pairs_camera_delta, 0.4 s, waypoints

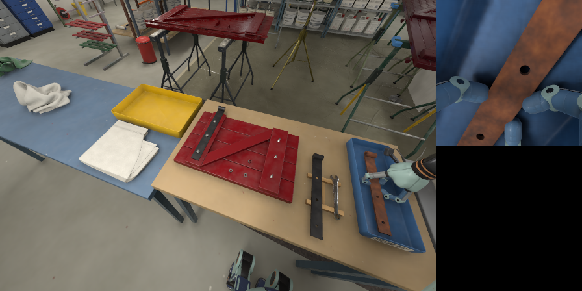R 602 158 597, -9 53 84, 93 35 -12, 33, tips 0 -31 134, 16 14 129, -16 14 129. Base. Camera 582, 0 -58 -81

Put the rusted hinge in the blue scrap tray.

position x=-1 y=+1 z=+1 rotation rx=+0.1 ry=+0.0 rz=+0.0 grip=-15 thumb thumb_x=+0 thumb_y=+14 thumb_z=-7 index index_x=-4 index_y=-7 index_z=-3 middle middle_x=+4 middle_y=-7 middle_z=-4 | base forward=+0 left=+0 turn_left=+0.0
